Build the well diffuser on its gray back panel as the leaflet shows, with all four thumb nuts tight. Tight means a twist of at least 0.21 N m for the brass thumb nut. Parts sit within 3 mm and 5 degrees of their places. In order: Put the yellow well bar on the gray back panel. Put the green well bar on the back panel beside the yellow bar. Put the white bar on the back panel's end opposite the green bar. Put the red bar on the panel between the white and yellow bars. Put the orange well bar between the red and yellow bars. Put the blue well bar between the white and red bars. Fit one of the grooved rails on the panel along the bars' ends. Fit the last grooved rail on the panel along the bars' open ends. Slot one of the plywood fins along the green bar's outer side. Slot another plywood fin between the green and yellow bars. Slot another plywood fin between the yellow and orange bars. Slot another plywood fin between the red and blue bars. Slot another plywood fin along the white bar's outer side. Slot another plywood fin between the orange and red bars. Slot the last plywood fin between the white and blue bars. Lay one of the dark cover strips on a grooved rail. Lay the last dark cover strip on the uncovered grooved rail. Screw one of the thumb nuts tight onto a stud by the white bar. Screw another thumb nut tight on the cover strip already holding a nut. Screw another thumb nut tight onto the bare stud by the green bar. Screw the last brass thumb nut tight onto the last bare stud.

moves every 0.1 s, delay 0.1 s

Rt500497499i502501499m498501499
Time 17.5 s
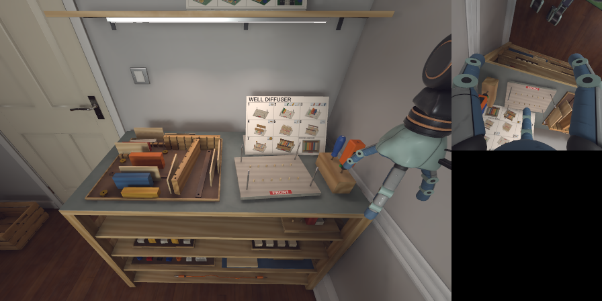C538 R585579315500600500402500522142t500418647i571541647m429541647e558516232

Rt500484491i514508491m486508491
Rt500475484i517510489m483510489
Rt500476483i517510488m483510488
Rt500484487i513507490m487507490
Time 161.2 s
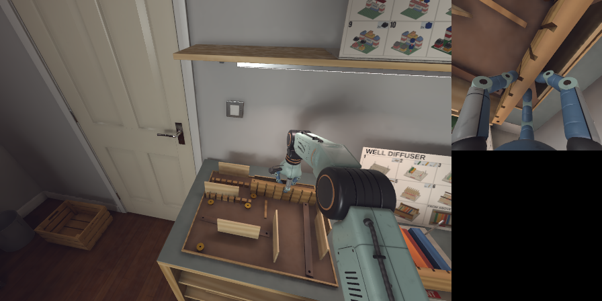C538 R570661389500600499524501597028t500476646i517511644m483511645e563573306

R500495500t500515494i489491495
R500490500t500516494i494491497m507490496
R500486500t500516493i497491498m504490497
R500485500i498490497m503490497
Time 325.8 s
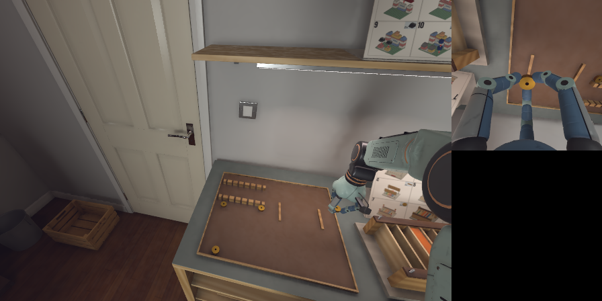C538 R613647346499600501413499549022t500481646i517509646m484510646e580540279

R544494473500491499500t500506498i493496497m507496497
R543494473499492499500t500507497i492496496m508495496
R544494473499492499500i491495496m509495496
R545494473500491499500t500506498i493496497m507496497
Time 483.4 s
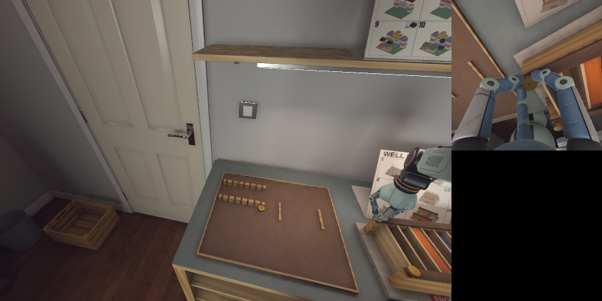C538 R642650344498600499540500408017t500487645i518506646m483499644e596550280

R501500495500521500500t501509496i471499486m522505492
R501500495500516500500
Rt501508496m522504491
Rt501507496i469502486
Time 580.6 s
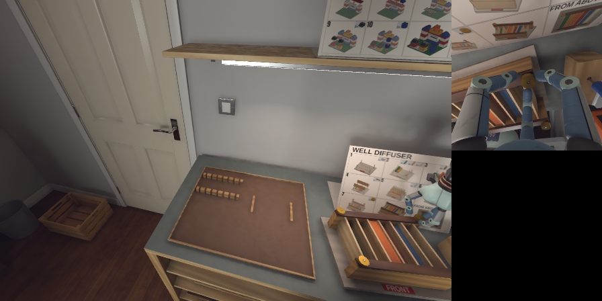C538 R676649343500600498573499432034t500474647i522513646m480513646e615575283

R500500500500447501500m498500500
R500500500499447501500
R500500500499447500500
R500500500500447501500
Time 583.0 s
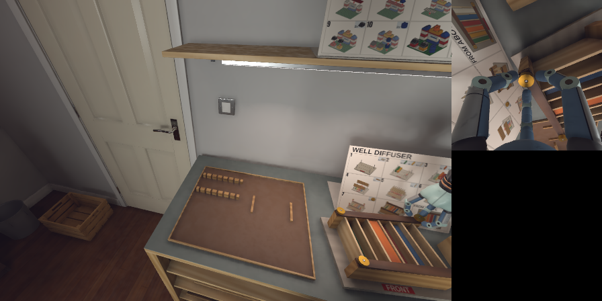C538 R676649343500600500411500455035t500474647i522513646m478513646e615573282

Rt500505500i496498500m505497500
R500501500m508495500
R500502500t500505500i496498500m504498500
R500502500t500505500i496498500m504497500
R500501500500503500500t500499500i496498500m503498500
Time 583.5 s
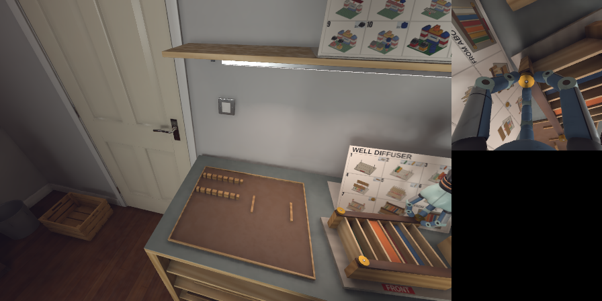C538 R676649343500600500410500455026t500479647i519511646m483510647e615573282

R500501500500522500500t500501499i499499499m501499499
R500501500500543500500t500505498i495497498m505497498
R500500500500552499500t500509496i492495495m508495495
R500500500500553499500t500511496i490495495m510493495
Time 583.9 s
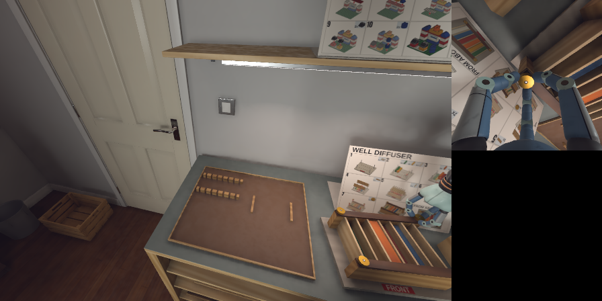C538 R676650343500600500400500498023t500479647i517510646m485510646e615573282

R500500499500552500500t500510496
R499500499501553500500i492495496m509493495
R499500499501553499500
R499499499500554499500
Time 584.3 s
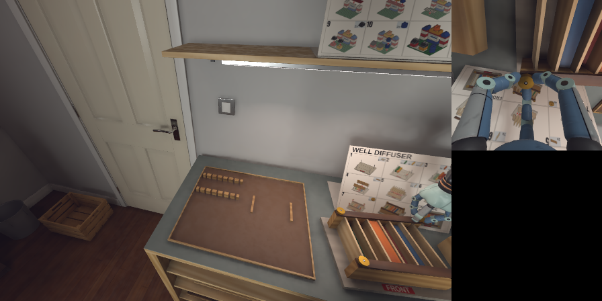C538 R676650343501600500430501571022t500480646i515510645m484509646e614572282

R499500499500553500500
R499500499500554500500
R498500499500553500500
R498500500501552500500i494493497
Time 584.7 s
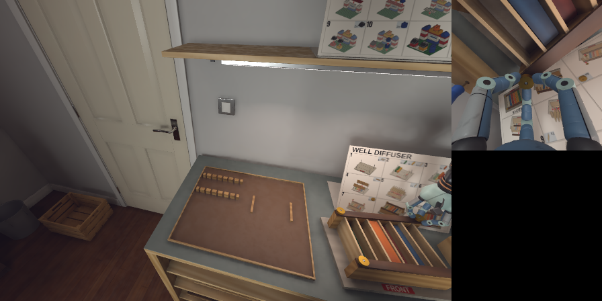C538 R676650343502600499504501600022t500480646i515511645m484510646e614573282

R498500500501553500500
R498500500500553500500
R498500500500553500500
R498500500501553500500
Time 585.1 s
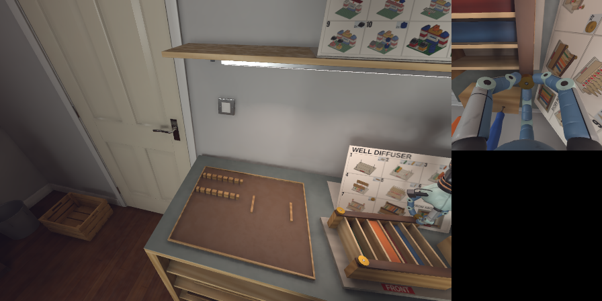C538 R676650343501600498581501558022t500481646i515511646m484510646e615574283

R498500500501553499500
R498500501500554499500t500507497m511490494
R498500501500554500500
R498500501501553500500
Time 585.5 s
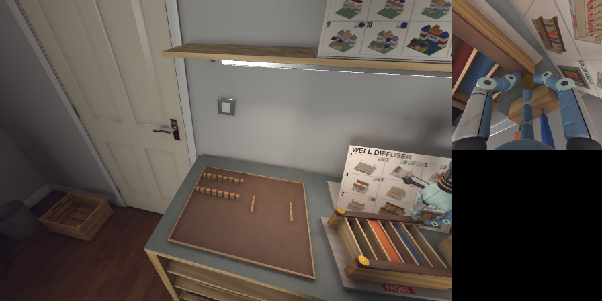C538 R676650343500600497598499480022t500481646i516511646m484510646e615575283

R498500501501553500500
R498500501501553500500
R499500502500553499500
R499500502500553499500
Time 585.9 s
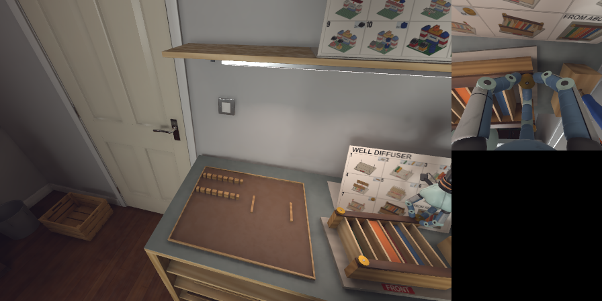C538 R676650342499600498561499421022t500481646i517510646m485510646e616575283

R499500501501554500500
R499500501501553500500
R499500501500552499500
R500500501500549499500
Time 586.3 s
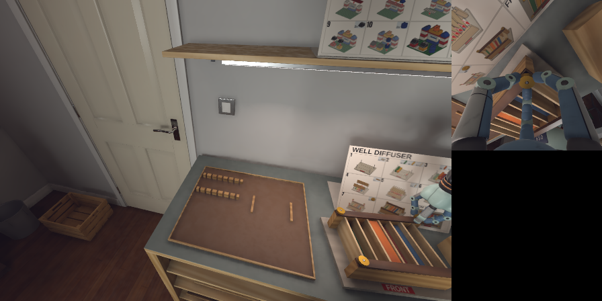C538 R676650343499600499484499401022t500481646i517510646m485509646e615574283

R500500501500531500500i490494495m508492495
R500500501500511500500
Rt500507497i492495496m506493496
Rt500506498i494496497m505494497
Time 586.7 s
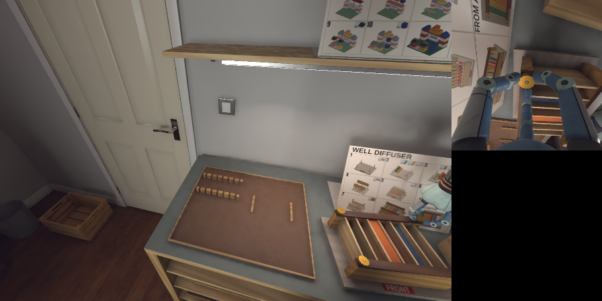C538 R676650343499600499449499414022t500480646i517509646m485509646e615575283

Rt500505498i495497497m504496497
R500499500t500502499i498499499m502499499
R500498500500496500500t500499500i501500500m499501500
R500498500500477500500t500497500i502501500m498502500
R500498500500457501500t500495500i504502500m496503500
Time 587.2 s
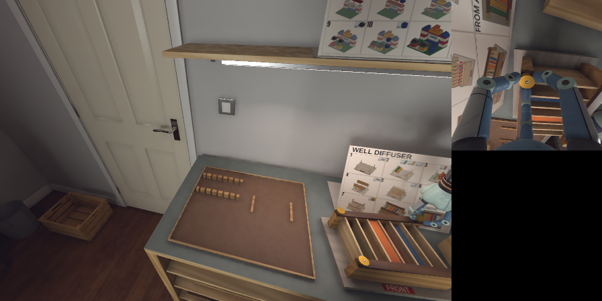C538 R676649343499600499462499407025t500479646i519511647m483508646e615574282

R500499500500448501500t500495500i504502500m494505500
R500501500500447501500i504502500
R500500500500448500500i501501500
R500500500500447500500
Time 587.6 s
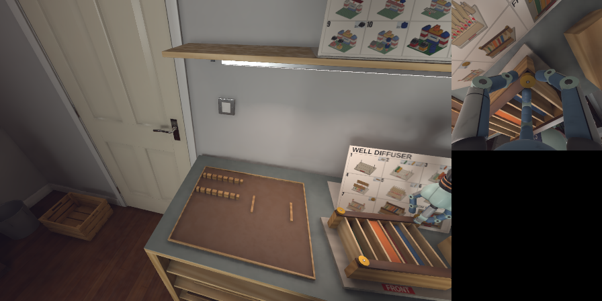C538 R676649343499600498531499405036t500474646i523513647m478513646e615575283

R500500500499446501500
R500501500499446501500
R500500500500447500500
R500499500500446500500
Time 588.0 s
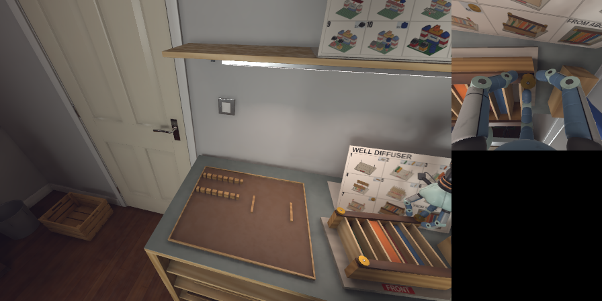C538 R676649343500600498594499466037t500474646i523513647m477513646e615575283

R500500500499446501500
R500501500499447501500
R500500500500447501500
R500499499500447501500
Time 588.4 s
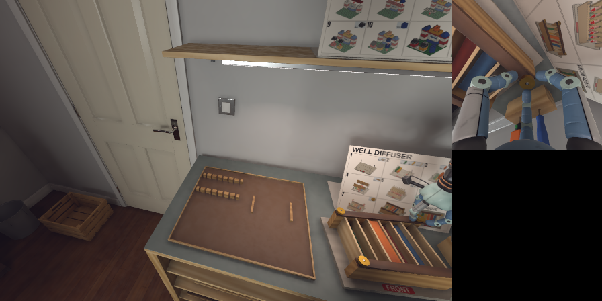C538 R676649343501600498589500546037t500474646i523513647m477513646e615574283

R500500499500447501500
R500500500500447500500
R500500500499447500500
R500500500499447500500
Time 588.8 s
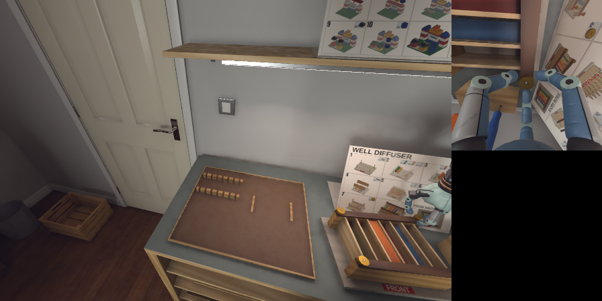C538 R676649343502600499537501593037t500474646i523513647m477513646e614573282

R500500501500447501500
R500499500500447501500
R500500500499448500500
R500500500499447500500
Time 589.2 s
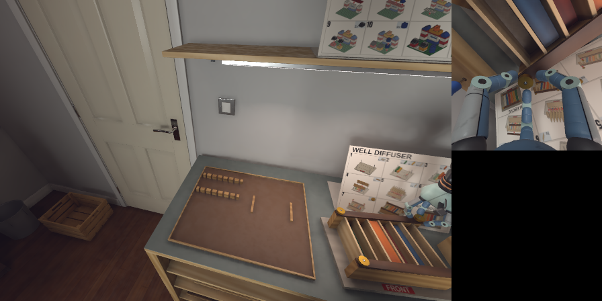C538 R676649343501600500458501591037t500474646i523513647m477513646e614572282

R500501500500447501500
R500500500500447501500
R500500500500446500500
R500500500500447500500
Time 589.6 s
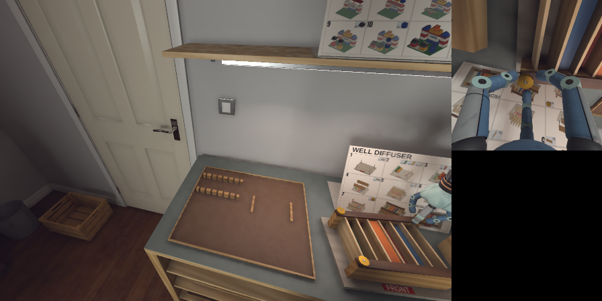C538 R676649343500600500405500531037t500474646i523513647m477513646e615572282

R500500500499447500500
R500500500499450500500
R500500500500469501500
hold
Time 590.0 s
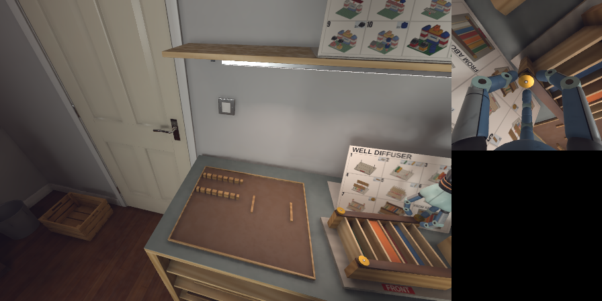C538 R676649343500600500409500458037t500474646i523513647m477513646e615573282

R500500500500499500500
hold
Rt500506500i495497500m504497500
R500501500t500512500i490494500m510494500
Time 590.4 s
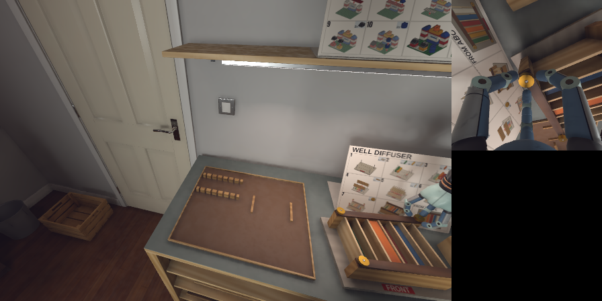C538 R676649343499600500411499455036t500474646i523513647m477513646e615573282

R500502500i490494500
Rt500501499i498499499m501499499
R499501500500503500500t500505496i492495495m505497496
R499502500500522500500t500512492i485490489m513492491
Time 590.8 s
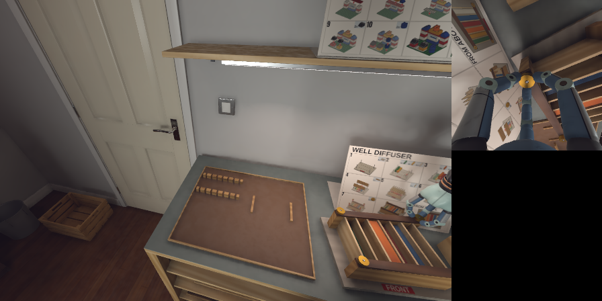C538 R676649343500600500410500457024t500480647i517510647m483509646e615573282

R499501500500542500500t500516492i481489488m516491490
R499500500500550500500t500513494i485491491m512493493
R499499500500552499500t500515493i484490490m514492492
R499499500500552499500
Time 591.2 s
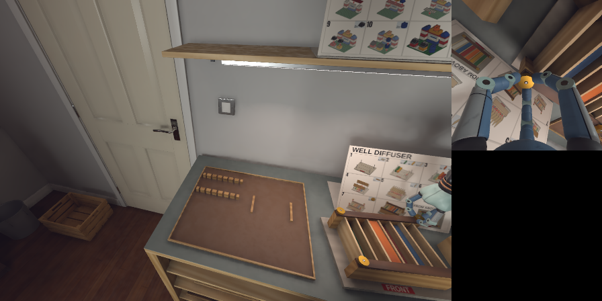C538 R676650343500600500401500516021t500480646i516509645m485509644e615573282

R499499500501552500500
R499499500501552500500i485490491m513492492
R498499500500552500500
R498499500500552500500
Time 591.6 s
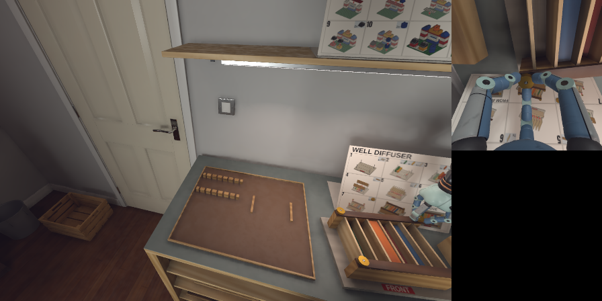C538 R676650343501600500442501582021t500480646i515509645m485508644e614573282

R498499500500552499500
R498499500500551499500i487489492m515492492
R498499500501552500500
R498499500501552500500i488487492
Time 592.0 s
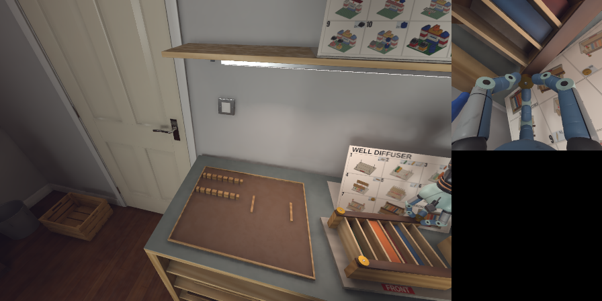C538 R676650343502600498527501596021t500481646i514510645m483509645e614573283

R498499500501553500500
R497499500500552499500
R497499500500552499500
R498499501501551500500i487486490m515489491
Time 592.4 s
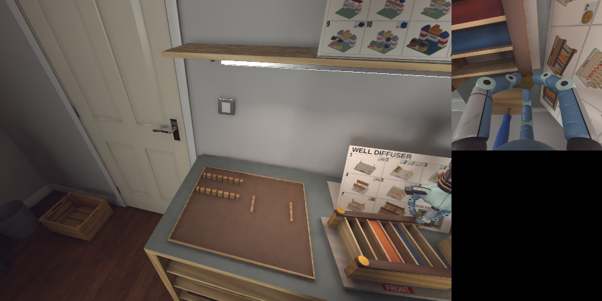C538 R676650343502600497582500557021t500482645i515511645m484510645e614574283

R498499501501552500500
R498499501501552500500
R498499501500552499500
R498499501500552499500
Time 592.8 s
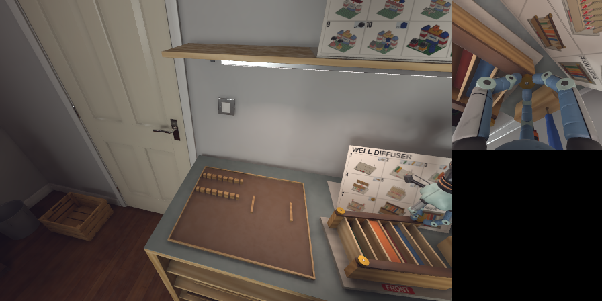C538 R676650343500600497596499471021t500482645i516510645m485510645e615575283

R498499502501551500500
R498499502501552500500
R498499502500552499500i483487489m513487491
R499499502500552499500
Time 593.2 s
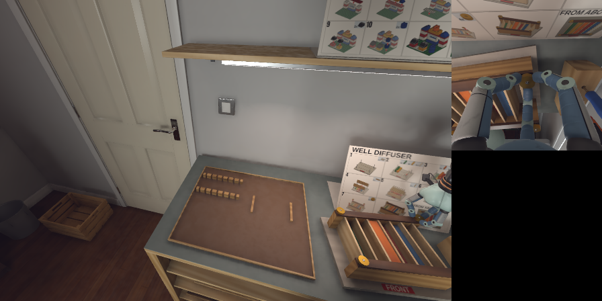C538 R676650343499600498555499417021t500482645i518508646m486511644e616576283

R499499502501549499500i480489489m510486492
R500499501501530499500t500512494i479492489m510489493
hold
R501499501500502500500i477494489m509490494
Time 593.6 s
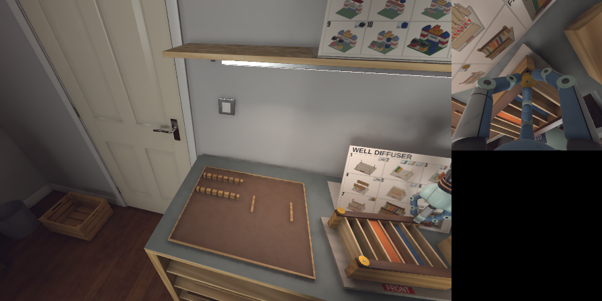C538 R676650343499600499503499400021t500482645i521506646m487508644e615574283

hold
hold
R501499500500514500500i476493488
R501499500500527500500
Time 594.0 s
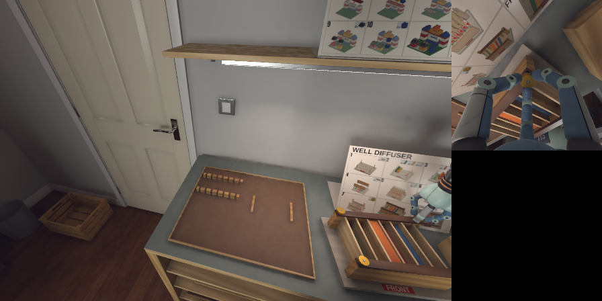C538 R676650343499600498499498400021t500483645i520507646m487508644e616575283

R500499500500532499500i476494488m509490494
R500499500500530499500
R500499499500519500500i475496489
Ri473498488m508488494
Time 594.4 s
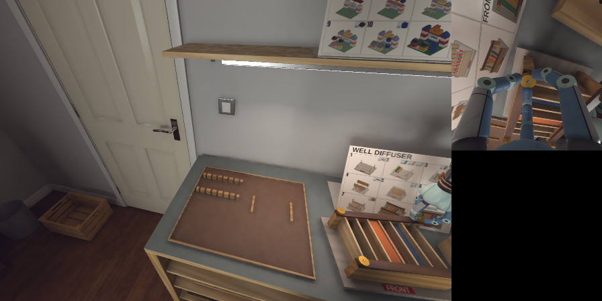C538 R676650343499600499456499410021t500482645i520504645m486510644e615575283

Rt501512494m510487493
Rt501512494i475500489
hold
Rt501512494i475502488m510486492
Rt501509495i481498491m509491494
R498498500t500503499i493500498m503496499
R498497500500497500500t500499500i501500500m499500500
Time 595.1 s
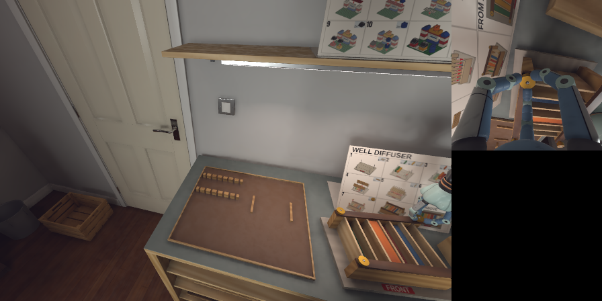C538 R676650343499600499456499410022t500481645i520504646m485510645e615575283

R498497500500481500500t500497500i503502500m497501500
R499498500500463500500t500497500m497502500
R499499500500455501500
R500500500500454501500i501501500m498501500
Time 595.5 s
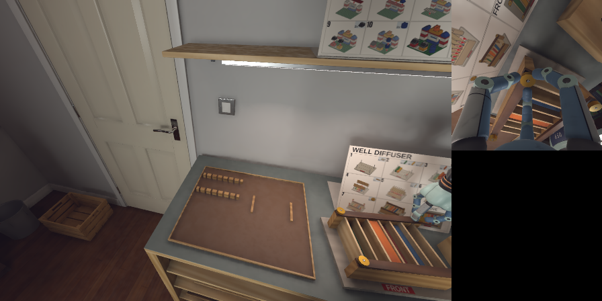C538 R676649343499600499500499400028t500478645i523507646m483512645e616575283

R500501500500455500500
R500501500499455500500
R500500500499454501500t500498500i500503500m498501501
R500500500500455501500t500497500i499504500m497501501
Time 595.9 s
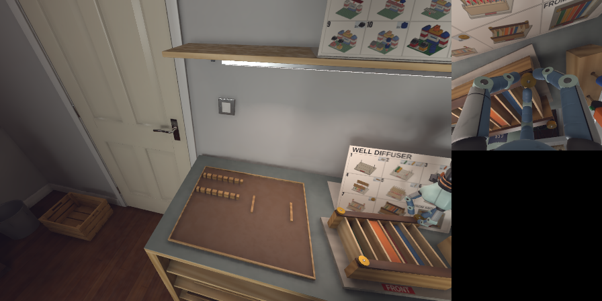C538 R676649343499600497571499429031t500477646i523508646m481512645e616576283

R500500500500455500500t500497501i499505501
R500500500500457500500t500498501m497500501
R500500500500474501500m498500501
Rt500499500i500501500
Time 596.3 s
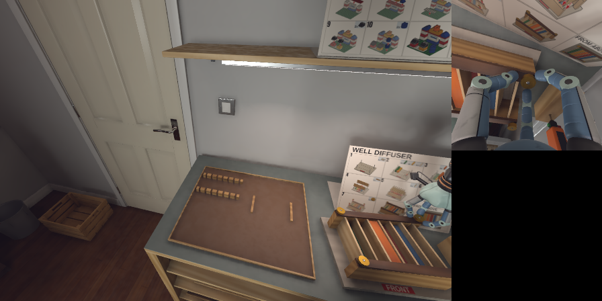C538 R676649343500600498596499471035t500475646i522512647m478512646e615575283

R500500500500499500500
hold
hold
R500502499t500505500i495497500m505497500
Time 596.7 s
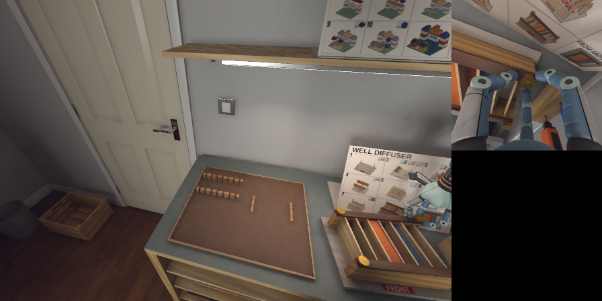C538 R676649343500600498596499472036t500474646i522513647m478513647e615575283

R500504499t500511500i490494500m510494500
Rt500511500i490495500
R500501500500504500500t500501499i497499498m503498498
R500501500500522500500t500503497i490495494m509495494
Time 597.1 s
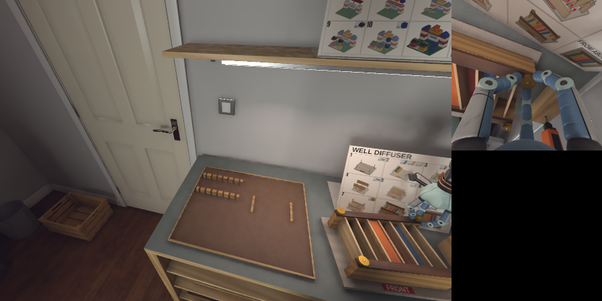C538 R676650343500600498594499465024t500481646i519509647m483510647e615575283

R500501500500542500500t500509494i483491489m517491489
R500500500500550500500t500512493i479490488m519488488
R499500500500548499500t500511494i478495489
R500499500500530499500i477499490m514483489
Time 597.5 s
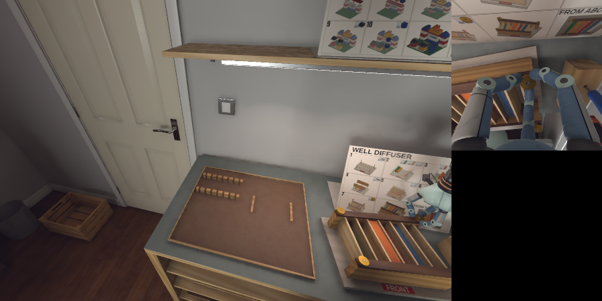C538 R676650343499600498551498414021t500484644i521500645m488513645e616575283

R501499500500511500500i475503490m512482490
Ri474504489m512482490
Ri474505490m512482490
hold
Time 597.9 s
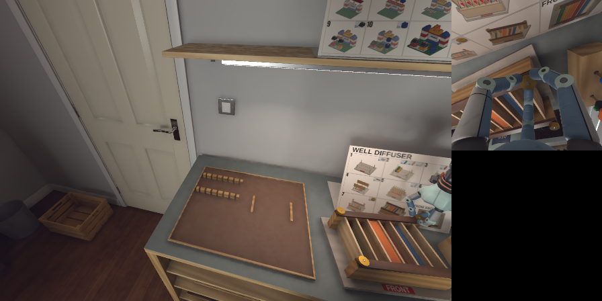C538 R676650343499600498547499412021t500483644i520502645m486512645e616576283

hold
R499499499500514500500
R499499499500528499500
R499499499500533499500i476502490m513482490
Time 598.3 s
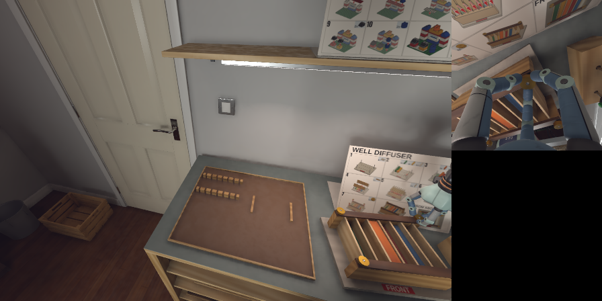C538 R676650343499600498528498404020t500483644i518505645m486512645e615576283

R498499500500531500500
R498499500500520500500i476504490m511479489
hold
Ri475506490m511478489
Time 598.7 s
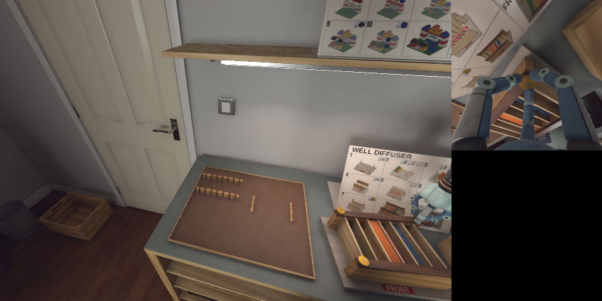C538 R676650343499600498500498400020t500483644i518503645m486513645e615576283

hold
Rt501511495i475507490m510477489
hold
R498500499500503500500t501511495m510476489
R498500500500513500500
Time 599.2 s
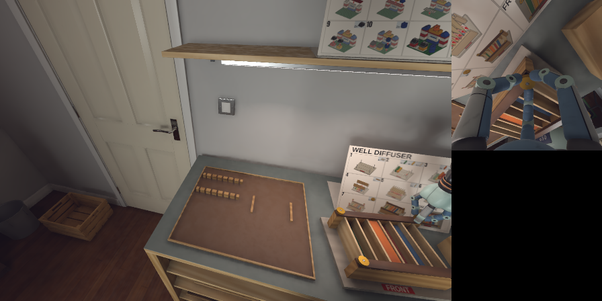C538 R676650343499600498498498400020t500483644i518503645m486512645e615575283

R498499500500522500500
R498499500500517500500
R498500500500507500500
hold
